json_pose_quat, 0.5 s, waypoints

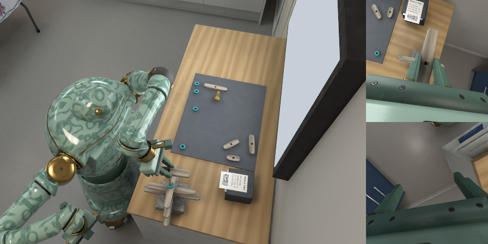R 338 -367 121, 0 0 -100, 9 100 0, 110. L 516 -70 303, 48 18 -86, 34 -94 -1, 27. Base. Camera 770 -401 1239, -28 47 -84, 87 49 -1
{"right": {"position": [0.338, -0.367, 0.121], "rotation": [0.000, -0.045, -0.999, 0.000], "gripper": 0.110}, "left": {"position": [0.516, -0.070, 0.303], "rotation": [0.049, -0.950, -0.164, -0.262], "gripper": 0.027}, "base": [0.000, 0.000, 0.000]}

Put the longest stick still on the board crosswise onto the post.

{"left": {"position": [0.516, -0.070, 0.294], "gripper": 0.000}}
